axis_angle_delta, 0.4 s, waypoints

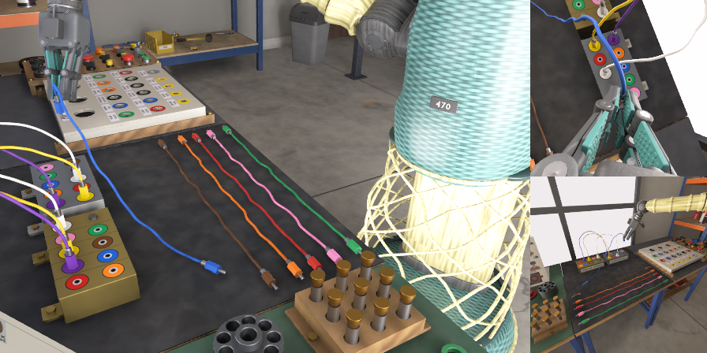R 773 -547 206, 38 23 -90, 52 -85 0, 8. Base. Camera 1183 324 531, -66 -56 -51, -65 76 0

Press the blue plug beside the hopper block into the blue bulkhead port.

position: 3.2 1.7 -7.5; rotation: 0.43 -0.76 -0.49 5.8; gripper: 0.0
base: 0.0 0.0 0.0
